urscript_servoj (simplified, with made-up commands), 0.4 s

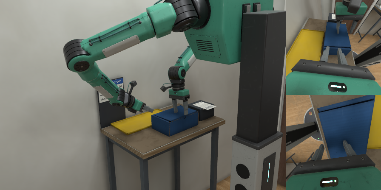R joints 67 14 -119 106 64 -64 11, 332 -1 102, -13 0 -99, 99 1 -13, 66. L joints 58 56 -112 101 -24 27 59, 401 157 139, -6 -85 -52, -100 9 -3, 28. Torso joints 922. Base. Camera -747 1044 699, 76 -57 -32, -61 -79 -4
right: servoj([1.1673, 0.2431, -2.0751, 1.8460, 1.1191, -1.1236, 0.1964])
right: rq_move(102)
left: servoj([1.0140, 0.9695, -1.9575, 1.7677, -0.4202, 0.4667, 1.0215])
left: rq_move(191)
set_torso([0.922])
set_base([0.000, 0.000, 0.0000])

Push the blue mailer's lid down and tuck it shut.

right: servoj([1.1570, 0.2455, -2.0700, 1.8143, 1.1618, -1.1077, 0.1476])
left: servoj([0.9461, 1.0366, -1.9378, 1.8827, -0.4080, 0.3153, 0.9949])
set_base([0.000, 0.000, -0.0001])
